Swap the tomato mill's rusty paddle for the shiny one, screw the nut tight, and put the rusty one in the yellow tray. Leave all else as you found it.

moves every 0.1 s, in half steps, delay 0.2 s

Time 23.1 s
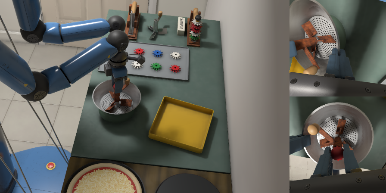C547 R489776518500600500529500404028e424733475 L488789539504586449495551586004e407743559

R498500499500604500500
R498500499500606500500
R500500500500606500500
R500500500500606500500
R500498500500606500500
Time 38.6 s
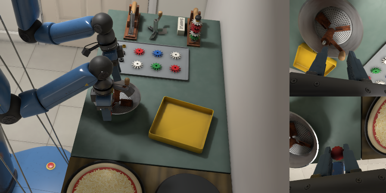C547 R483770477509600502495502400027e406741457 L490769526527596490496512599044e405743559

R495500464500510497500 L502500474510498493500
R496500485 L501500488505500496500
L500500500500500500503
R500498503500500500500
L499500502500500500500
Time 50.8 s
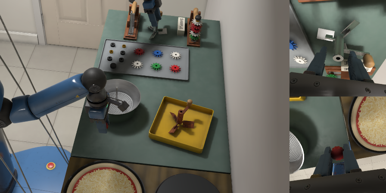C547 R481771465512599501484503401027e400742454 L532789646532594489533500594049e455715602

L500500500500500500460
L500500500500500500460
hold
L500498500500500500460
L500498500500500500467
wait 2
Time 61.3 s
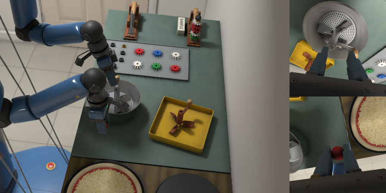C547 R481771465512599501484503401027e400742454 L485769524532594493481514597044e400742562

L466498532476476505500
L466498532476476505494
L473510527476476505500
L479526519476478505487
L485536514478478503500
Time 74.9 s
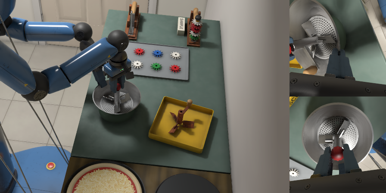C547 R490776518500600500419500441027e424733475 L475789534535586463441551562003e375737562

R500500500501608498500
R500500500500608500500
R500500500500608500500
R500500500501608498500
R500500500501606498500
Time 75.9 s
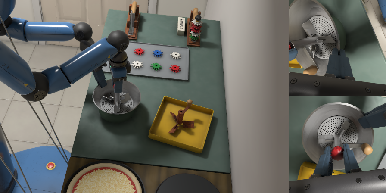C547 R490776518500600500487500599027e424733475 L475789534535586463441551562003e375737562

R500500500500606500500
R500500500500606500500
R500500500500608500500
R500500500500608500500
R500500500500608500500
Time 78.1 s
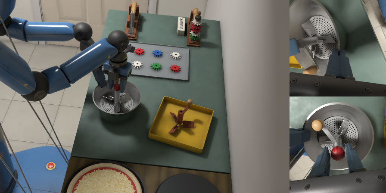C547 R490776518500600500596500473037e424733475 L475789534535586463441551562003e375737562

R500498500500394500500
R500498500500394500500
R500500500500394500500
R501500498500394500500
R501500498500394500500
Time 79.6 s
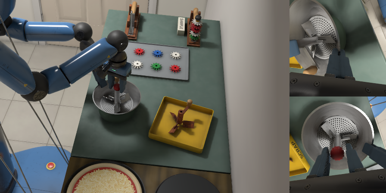C547 R489776518500600500406500533037e424733475 L475789534535586463441551562003e375737562

R500500500500394500500
R500500500500394500500
R500500500500394500500
R500500500500394500500
R500500500500394500500
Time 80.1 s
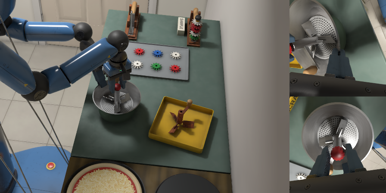C547 R490776518500600500422500437037e424733475 L475789534535586463441551562003e375737562

R500500500500394500500
R500498500500392500500
R500498500500400500485
R500500500500436500500
R501500498500482500500
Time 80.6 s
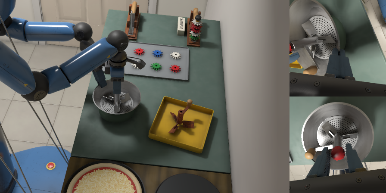C547 R489776518500600500522500402037e424733475 L475789534535586463441551562003e375737562

R501500498500540500500
R500500500500586500500
R500500500500604500500
R500500500500606500500
R500500500500606500500
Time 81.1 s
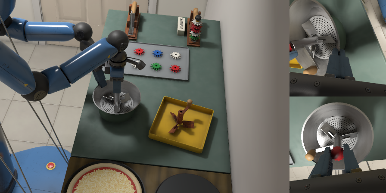C547 R490776518500600500489500401027e424733475 L475789534535586463441551562003e375737562

R500500500500608500500
R500500500501608498500
R500500500501608498500
R500500500500608500500
R500500500501608498500
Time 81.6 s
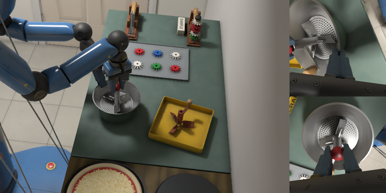C547 R490776518500600500409500459027e424733475 L475789534535586463441551562003e375737562

R500500500501606498500
R500500500500606500500
R500500500498608499500
R500500500498608499500
R500500500498608499500
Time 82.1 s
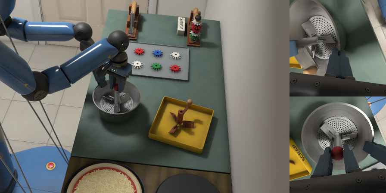C547 R490776518499600500418499557027e424733475 L475789534535586463441551562003e375737562

R500500500498608499500
R500500500498606499500
R500500500498606499500
R500500500498608499500
R500500500498608499500
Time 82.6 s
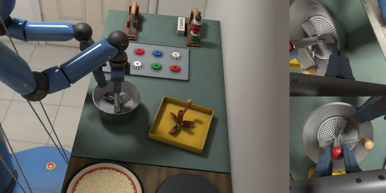C547 R490776518500600500507500600027e424733475 L475789534535586463441551562003e375737561

R500500500500606500500
R500500500500606500500
R500500500500608500500
R500500500500608500500
R500500500500608500500
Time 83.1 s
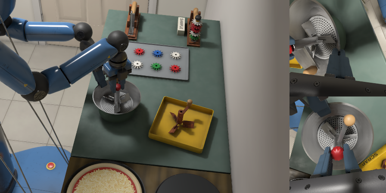C547 R490776518500600500589500545027e424733475 L475789534535586463441551562003e375737562

R500500500500608500500
R500500500500608500500
R500500500500600500500
R500500500500560500500
R500500500500520500500
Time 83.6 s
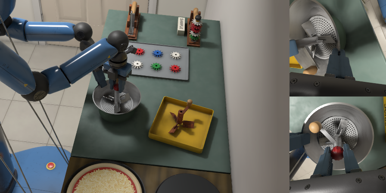C547 R490776518500600500579500439027e424733475 L475789534535586463441551562003e375737562

hold
hold
R500500500500496500510
R500500500500488500509
R500500500500452500500
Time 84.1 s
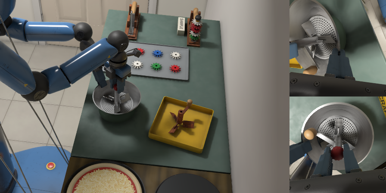C547 R490776518500600500574500432027e424733475 L475789534535586463441551562003e375737562

R500500500500412500500
R500500500500396500500
R500500500500394500500
R500500500500394500500
R500500500500394500500
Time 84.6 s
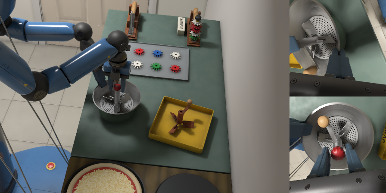C547 R490777518500600500600500504036e424733475 L475789534535586463441551562003e375737562

R500498500500394500500
R500498500500394500500
R501500498499394502500
R501500498499394502500
R500500500500394500500
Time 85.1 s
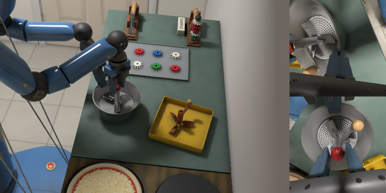C547 R489777518500600500549500587036e424733475 L475789534535586463441551562003e375737562

R500500500500394500500
R500500500500394500500
R500500500500394500500
R500500500500392500500
R500500500500392500500
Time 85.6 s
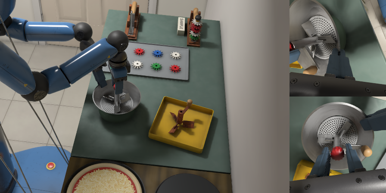C547 R490777518500600500460500592036e424733475 L475789534535586463441551562003e375737562

R500498500500394500500
R500498500500394500500
R500500500500394500500
R501500498500394500500
R501500498500394500500
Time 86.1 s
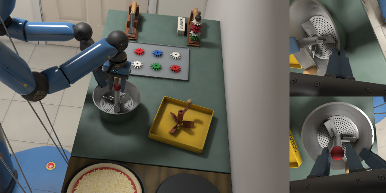C547 R489776518500600500401500513036e424733475 L475789534535586463441551562003e375737562

R500500500498394499500
R500500500498394499500
R500500500500394500500
R500500500500394500500
R500500500500394500500
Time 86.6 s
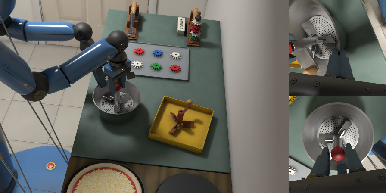C547 R490777518500600500437500422036e424733475 L475789534535586463441551562003e375737562

R498500499500394500500
R500498500500400500485
R500498500500436500500
R500500500500474500500
hold
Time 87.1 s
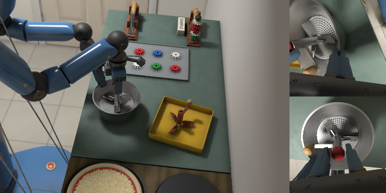C547 R490776518500600500528500404036e424733475 L475789534535586463441551562003e375737562

hold
hold
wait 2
R500500500500546500500
R500500500500592500500
R500500500500606500500
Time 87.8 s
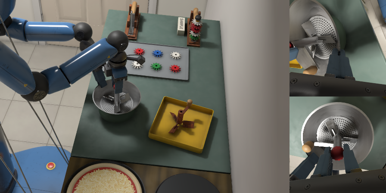C547 R489776518500600500533500406027e424733475 L475789534535586463441551562003e375737562

R500500500500608500500
R500500500500608500500
R500500500500608500500
R500500500500608500500
R500500500500608500500
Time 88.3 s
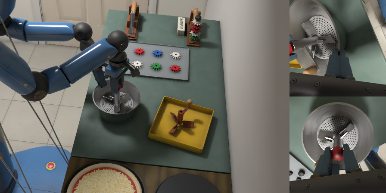C547 R489777518500600500441500419027e424733475 L475789534535586463441551562003e375737562

R500500500500608500500
R500500500501608498500
R500500500501608498500
R500500500500608500500
R500500500500608500500
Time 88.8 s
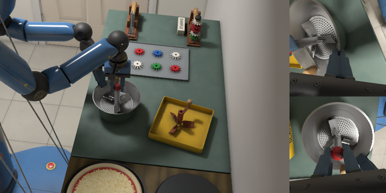C547 R490777518500600500401500511027e424733475 L475789534535586463441551562003e375737562

R500500500500608497500
R498500499500608497500
R500500500500606500500
R500500500500596500500
R500500500498584499500
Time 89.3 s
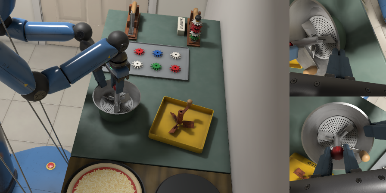C547 R490777518500600500459500591027e424733475 L475789534535586463441551562003e375737562

R500500500498578499500
R500500500500576500500
R500500500500576500500
R500500500498576499500
R500500500500576500500
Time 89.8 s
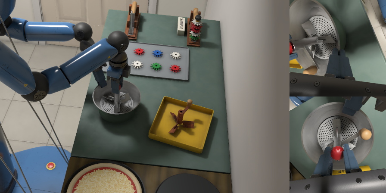C547 R490777518500600500539500592027e424733475 L475789534535586463441551562003e375737562

R500500500500576500500
R500500500500576500500
R499500502500578500500
R499500502500578500500
R499500502500576500500
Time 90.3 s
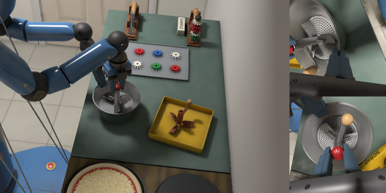C547 R490777518500600500594500535027e424733475 L475789534535586463441551563003e375737561

R500500500500576500500
R500500500500576500500
R500500500500570500500
R500500500500560500500
R500500500500536500500
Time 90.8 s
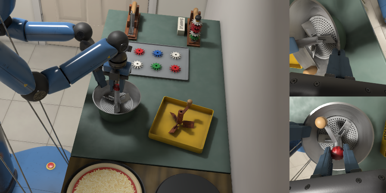C547 R490777518500600500595500469027e424733475 L475789534535586463441551562003e375737562

R500500500500512500500
hold
hold
R500500500500498500510
R500500500500488500509
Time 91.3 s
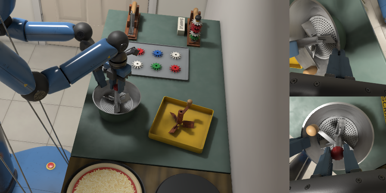C547 R489777518500600500582500443027e424733475 L475789534535586463441551563003e375737562

R500500500500450500500
R500500500500412500500
R500500500500398500500
R500500500500394500500
R500500500500394500500
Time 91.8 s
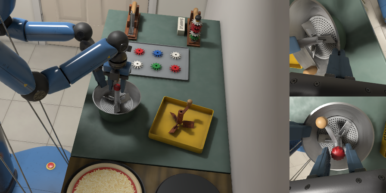C547 R489777518500600500599500487036e424733475 L475789534535586463441551563003e375737562

R500500500500394500500
R500500500500394500500
R500498500500394500500
R501498498500394500500
R501500498499394502500
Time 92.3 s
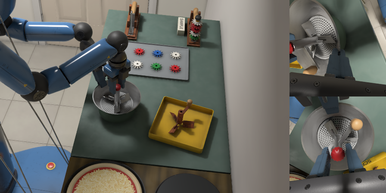C547 R489777518500600500555500584036e424733475 L475789534535586463441551563003e375737562

R500500500499394502500
R500500500500394500500
R500500500500394500500
R500500500500394500500
R500500500500394500500
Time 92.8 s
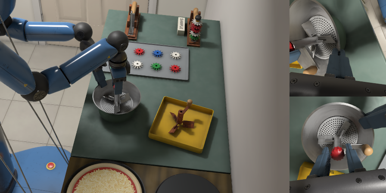C547 R489777518500600500457500590036e424733475 L475789534535586463441551562003e375737562

R500500500500394500500
R500500500500394500500
R500498500500394500500
R501498498500394500500
R501500498500394500500
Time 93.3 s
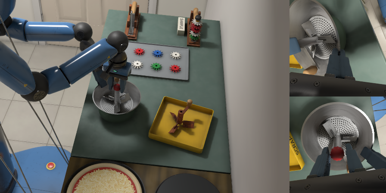C547 R489777518500600500402500520036e424733475 L475789534535586463441551562003e375737562

R500500500500392500500
R500500500500394500500
R500500500500394500500
R500500500500400500486
R500500500500436500500
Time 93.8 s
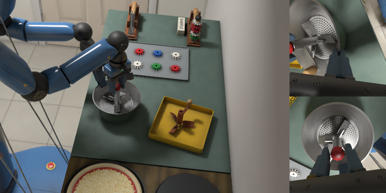C547 R489777518500600500432500427036e424733475 L475789534535586463441551562003e375737562

R500500500500474500500
hold
hold
hold
hold
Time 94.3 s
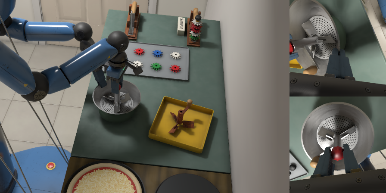C547 R489777518500600500466500406027e424733475 L475789534535586463441551562003e375737562

R500500500500500500495
hold
hold
R500500500500534500500
R500500500500566500500
R500500500500576500500
R500500500500494500500 L500500500500500500500
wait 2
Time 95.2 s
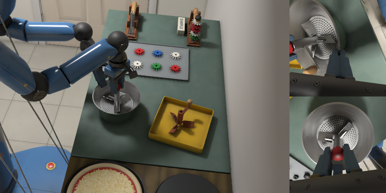C547 R489777518500600500434500425028e424733475 L475789534535586463441551563003e375737561

hold
hold
R500500500500514500490
R500500500500526500500
R500500500500530500500
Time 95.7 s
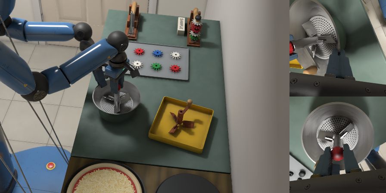C547 R489777518500600500446500416027e424733475 L475789534535586462441552562003e374737561

R500500500500528500500
R500500500500524500500
R500500500500520500500
R500500500500514500500
hold
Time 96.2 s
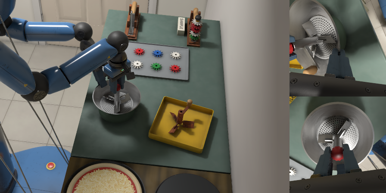C547 R489777518500600500427500432027e424733475 L475789534535586462442552563003e375737561

hold
R500500500500508500500
R500500500500514500500
R500500500500516500500
R500500500500516500500
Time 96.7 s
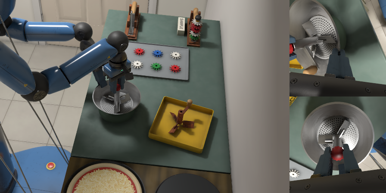C547 R489777518500600500424500435026e424733475 L475789534535586462442552563003e375737561

R500500500500514500500
hold
hold
R500500500500504500524 L498498499502498501523
hold
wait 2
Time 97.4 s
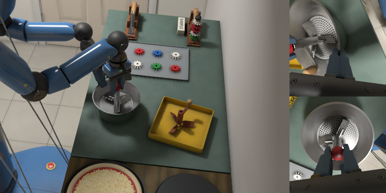C547 R489777518500600500420500440026e424733475 L475789534535585462442552563003e375737561

hold
L499500502
R500496500 L499498502
R500484500 L495488506
R500472497 L490476513502500501505
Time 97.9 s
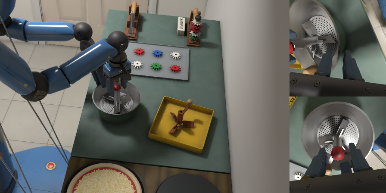C547 R489777518500600500419500442050e424733475 L475789534535586463441551563026e375737561

R498460486501500498500 L485460527503500502500
R494454471502500497507 L485446541506500505521
R490468443503500492500 L493450557512500511500
R489488417503500490513 L503462567515500516515
R487498406503498490500 L508474556515500513500
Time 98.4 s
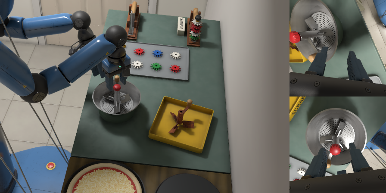C547 R489767513502600501419503442050e423733474 L472779541532588466440547565052e373737558

R486500408502498491507 L507484538510500510500
R485498412502500491500 L503492520506500505500
R487498420502500491500
R488498442500498493500
R493498462501498496500
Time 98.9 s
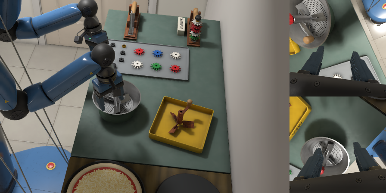C547 R485767488512599504420512441069e411740461 L473774552524594474436535568061e382740556

R499500482500500497500
R501500496
hold
hold
hold
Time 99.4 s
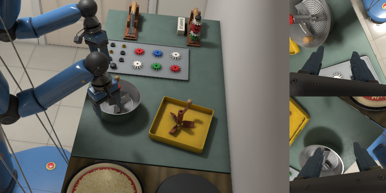C547 R484766481515599505421515441069e405741457 L473774552524594475436535568061e382740556

hold
hold
hold
hold
R500500500
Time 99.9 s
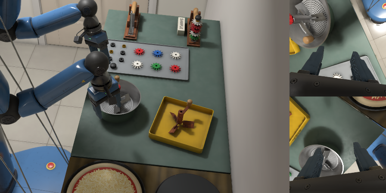C547 R484766481515599505421515441069e405741457 L473774552524594475436535568061e382740556

hold
hold
hold
hold
hold
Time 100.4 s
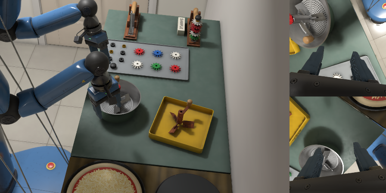C547 R484766481515599505421515441069e405741457 L473774552524594475436535568061e382740556

done
